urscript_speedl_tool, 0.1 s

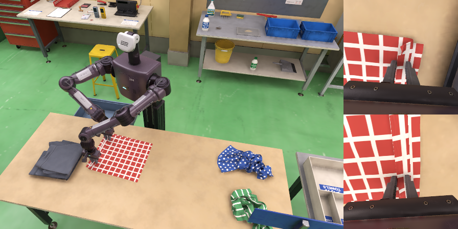R -470 1401 1098, -2 100 1, -97 -2 26, 18. L -525 1402 895, -2 100 1, -97 -2 26, 20. Base. Camera 2217, 1 72 70, 100 -1 0

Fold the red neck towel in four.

speedl(in_tool([0.000, 0.012, 0.004, 0.00, 0.00, 0.00]), a=5) # right
rq_move(229) # right
speedl(in_tool([0.003, 0.014, 0.000, 0.00, 0.00, 0.00]), a=5) # left
rq_move(219) # left
set_base([0.000, 0.000, 0.00])
